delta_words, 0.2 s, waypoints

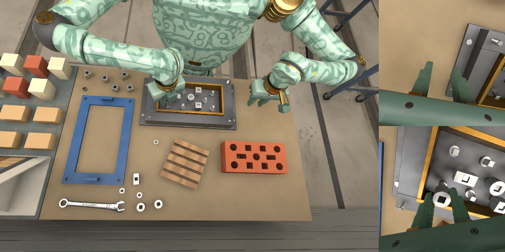R -21 597 299, 0 100 0, 88 0 48, 27. L 312 582 298, 0 100 -1, -100 0 2, 31. Base. Camera 691, 10 94 32, 99 -10 0

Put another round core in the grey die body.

R down 12 tipaway 0 close 8 L left 1 tipaway 0 B500500500
